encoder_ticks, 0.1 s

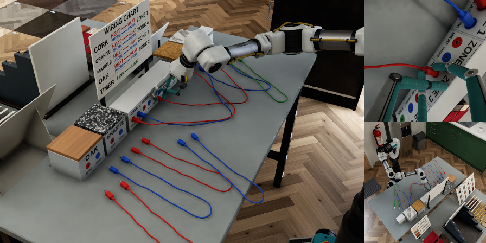R joints 74 24 -75 84 47 -81 62, 795 -97 46, 48 -4 -87, 87 -7 48, 32, tips 0 37 173, 15 15 203, -8 -4 199. Torso joints 331. Base. Camera 284 1056 936, 27 -73 -62, -94 -35 0
2894,2319,1196,3001,2577,1122,2755,32,0,37,173,15,15,203,-8,-4,199,331,0,0,2048

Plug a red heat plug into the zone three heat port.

2886,2328,1198,3026,2570,1116,2768,24,0,37,172,5,4,199,-6,12,202,331,0,0,2048
